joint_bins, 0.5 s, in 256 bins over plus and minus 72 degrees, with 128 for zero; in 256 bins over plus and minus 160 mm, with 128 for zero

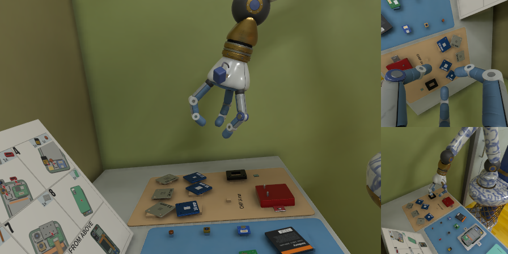R joints 40 15 42 119 -17 29 51, 523 -18 989, 37 2 -93, 72 -64 27, 48, tips 0 -36 144, 26 15 137, -26 15 137. Torso joints 522. Camera 442 579 1126, 22 -95 -21, -97 -20 -11

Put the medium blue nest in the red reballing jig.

102 157 113 105 110 139 148 103 128 126 125 134 131 130 122 131 130 128
